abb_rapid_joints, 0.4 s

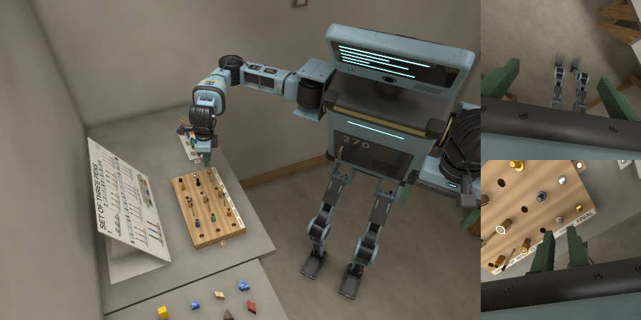R joints 116 94 -91 114 -91 90 -102, 368 -510 131, 0 -1 -100, -85 -53 1, 19. L joints 142 34 -79 86 -68 116 -120, 484 193 412, 0 0 -100, 0 -100 0, 110. Torso joints 412. Base. Camera 1069 91 988, -61 -40 -68, -53 85 -2
T_ROB_R: MoveAbsJ [116.2,93.7,-90.9,113.8,-90.6,89.6,-102.1], vmax, fine, tool0;
T_ROB_R: g_MoveTo 18.5;
T_ROB_L: MoveAbsJ [142.0,34.1,-78.9,86.5,-68.0,115.7,-120.3], vmax, fine, tool0;
T_ROB_L: g_MoveTo 110.0;
Set_torso [412.1];
Set_base [0.0,0.0,0.0];

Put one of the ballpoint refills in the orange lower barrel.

T_ROB_R: MoveAbsJ [120.2,78.9,-95.1,113.7,-89.8,88.9,-87.4], vmax, fine, tool0;
T_ROB_L: MoveAbsJ [141.9,34.1,-78.9,86.5,-68.0,115.6,-120.3], vmax, fine, tool0;
Set_base [-0.1,-0.1,0.0];
